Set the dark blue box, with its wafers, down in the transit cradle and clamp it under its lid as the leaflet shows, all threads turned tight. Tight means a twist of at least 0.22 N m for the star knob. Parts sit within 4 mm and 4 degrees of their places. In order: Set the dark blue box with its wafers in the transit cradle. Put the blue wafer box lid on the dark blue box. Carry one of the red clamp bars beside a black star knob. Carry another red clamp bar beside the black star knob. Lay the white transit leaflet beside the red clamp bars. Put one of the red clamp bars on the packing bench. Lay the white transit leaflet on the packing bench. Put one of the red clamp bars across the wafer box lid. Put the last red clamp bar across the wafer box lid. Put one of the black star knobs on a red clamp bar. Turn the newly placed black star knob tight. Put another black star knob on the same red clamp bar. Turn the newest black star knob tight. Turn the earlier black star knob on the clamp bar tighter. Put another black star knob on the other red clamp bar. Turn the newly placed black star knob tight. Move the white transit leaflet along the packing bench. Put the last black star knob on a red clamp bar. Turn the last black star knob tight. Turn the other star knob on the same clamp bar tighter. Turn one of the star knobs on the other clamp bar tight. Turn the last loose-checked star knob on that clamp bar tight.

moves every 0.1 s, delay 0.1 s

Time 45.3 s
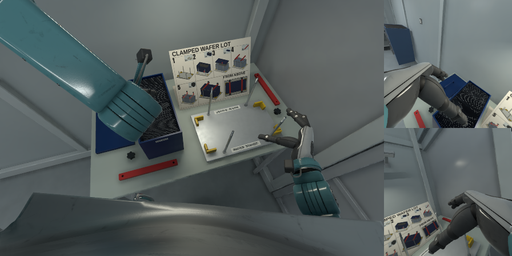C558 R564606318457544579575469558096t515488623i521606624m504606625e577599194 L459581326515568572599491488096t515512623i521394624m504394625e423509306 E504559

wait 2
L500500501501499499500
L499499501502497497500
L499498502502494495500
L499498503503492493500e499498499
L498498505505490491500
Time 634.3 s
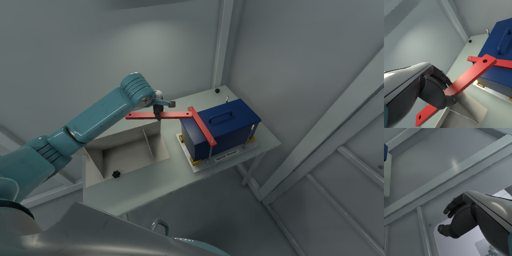C550 R636601293543584532527454584030t515524624i521569625m504569625e607588186 L466615363500600500504500400023t515472624i521434625m504434625e410586296 E518550

B504503487
B507506473
B511508460
B515511448
B519513439
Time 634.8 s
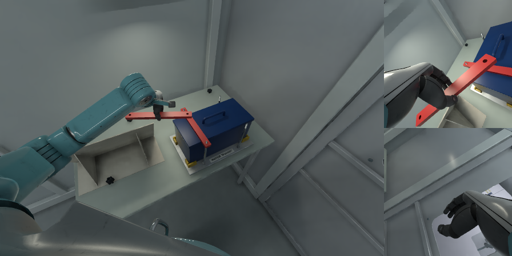C550 R636600293543584532527454584030t515524624i521569625m504569625e606588185 L466614363500600500504500400023t515472624i521434625m504434625e412586299 E518550

B521514432
B522514428
B522514426
B521514428
B519514433
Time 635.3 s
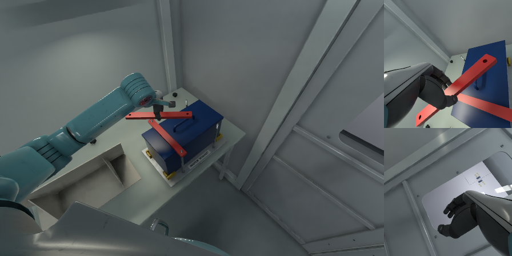C550 R636601293543584532527454584030t515524624i521569625m504569625e606588184 L466615363500600500504500400023t515472624i521434625m504434625e412586299 E518550

B517512441
B515510450
B512508461
B507505474
B503502488
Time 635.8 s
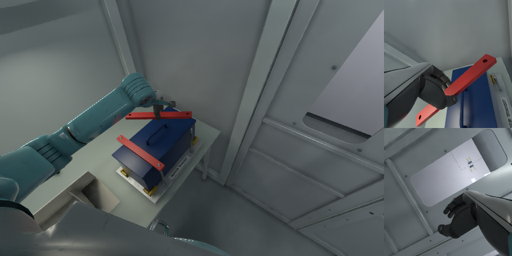C550 R636601293543584532527454584030t515524624i521569625m504569625e607588185 L466615363500600500504500400023t515472624i521434625m504434625e411586296 E518550

hold
hold
hold
hold
hold
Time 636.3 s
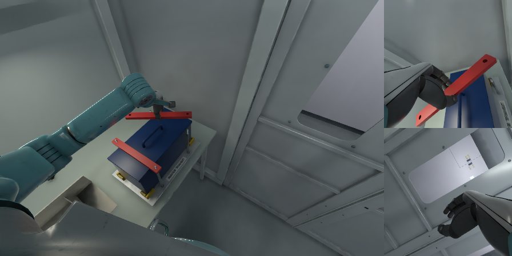C550 R636601293543584532527454584030t515524624i521569625m504569625e607588186 L466615363500600500504500400023t515472624i521434625m504434625e410586296 E518550

hold
L502497505500503500500
L503494511500506500500
L503493513500508500500
L503493513500508500500
L504493513500507500500
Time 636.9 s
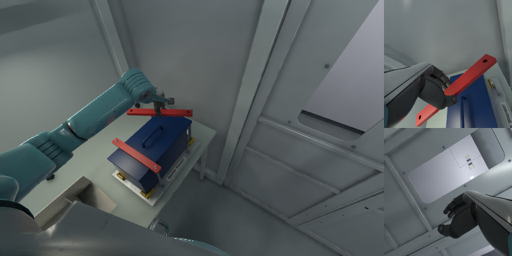C550 R636601293543584532527454584030t515524624i521569625m504569625e607588186 L467613366500600500497500400023t515472624i521434625m504434625e411584297 E518550

L504494514500508500500t500486496i499510497
L505496516500511500500
L506498519500513500500
L506502519500515499500
L505505519501516499500
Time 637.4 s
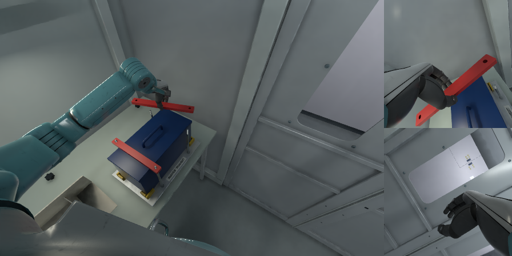C550 R636601293543584532527454584030t515524624i521569625m504569625e607588186 L470611375500600500479499402023t515472624i520434625m504434625e413581302 E518550

L504509517501516500500
L503514515500516500500
L501524512500515500500
L498532508501512500500
L496530503501507500500
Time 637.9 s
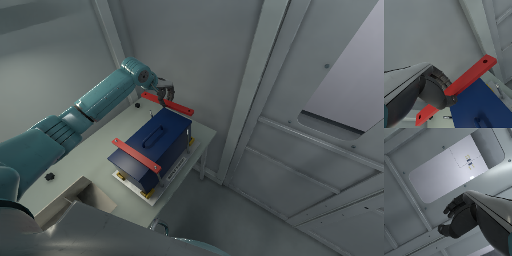C550 R636601293543584532527454584030t515524624i521569625m504569625e607588186 L471620384500600499450499414023t515472624i520434625m504434625e417580305 E518550

L496523499
L496519497
L496519497
L496519497
L497518497
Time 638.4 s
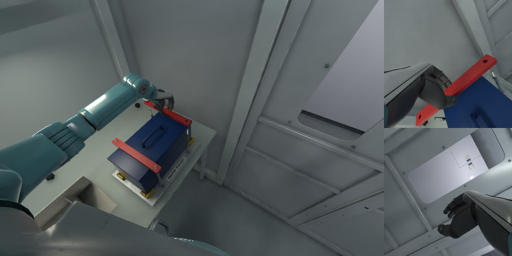C550 R636601293543584532527454584030t515524624i521569625m504569625e607588186 L469631384500600500446500416023t514472624i520434625m504434625e417582303 E518550

L498511498
hold
hold
hold
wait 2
L500498499
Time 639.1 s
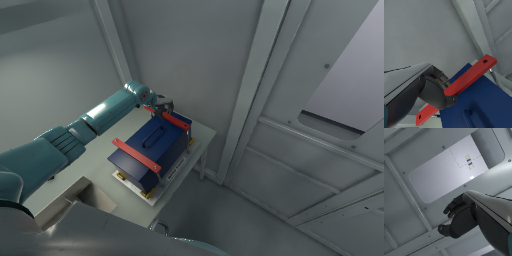C550 R636601293543584532527454584030t515524624i521569625m504569625e607588186 L468637383500600500446500416023t514472624i520434625m504434625e418584301 E518550

hold
hold
hold
L502502500
L504505500500499500500
L505505500
